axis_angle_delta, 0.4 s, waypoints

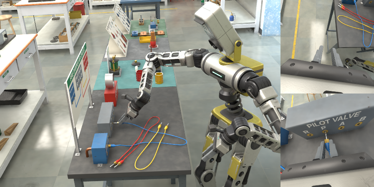R 539 -314 48, 60 -31 -73, -46 -89 0, 14. L 408 313 166, 49 -41 -77, -65 -76 -1, 28. Base. Camera 1141 1267 1088, -38 -81 -46, -89 45 -6

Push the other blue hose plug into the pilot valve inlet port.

right position: 2.6 -1.3 0.0; rotation: 0.68 0.70 0.23 0.1; gripper: 0.0
base: 0.0 0.0 0.0
